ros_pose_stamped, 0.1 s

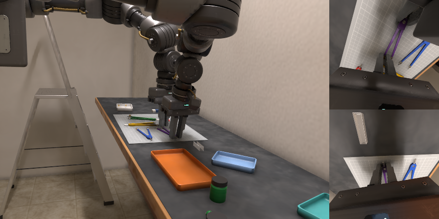R 532 -143 17, 0 18 -98, -100 0 0, 15. L 545 -42 26, 0 0 -100, -100 -10 0, 7. Base. Camera 105 -786 257, 50 84 -21, 87 -50 6
right_pose: {position: {x: 0.5317, y: -0.1425, z: 0.0166}, orientation: {x: -0.705, y: 0.703, z: 0.064, w: 0.066}}
right_gripper: {position: 0.0148}
left_pose: {position: {x: 0.5454, y: -0.0416, z: 0.0258}, orientation: {x: -0.741, y: 0.671, z: 0.001, w: 0.002}}
left_gripper: {position: 0.0067}
base: {forward: 0.0000, left: 0.0000, turn_left: 0.000}

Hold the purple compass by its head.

right_pose: {position: {x: 0.5320, y: -0.1423, z: 0.0165}, orientation: {x: -0.706, y: 0.702, z: 0.064, w: 0.067}}
right_gripper: {position: 0.0082}
left_pose: {position: {x: 0.5458, y: -0.0426, z: 0.0286}, orientation: {x: -0.743, y: 0.669, z: 0.001, w: 0.001}}
left_gripper: {position: 0.0001}
